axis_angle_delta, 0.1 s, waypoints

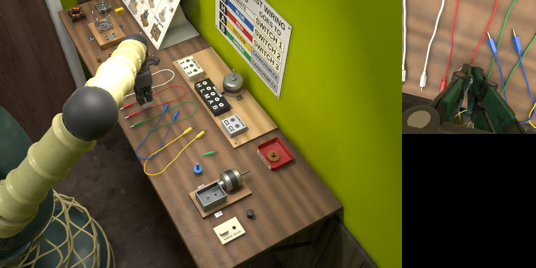R 578 144 71, 0 0 -100, 19 -98 0, 7. Camera 473 -914 1246, 17 57 -80, 95 -31 -2

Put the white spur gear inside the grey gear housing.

position: 2.6 -12.4 2.0; rotation: -0.78 0.62 -0.09 0.5; gripper: 0.0
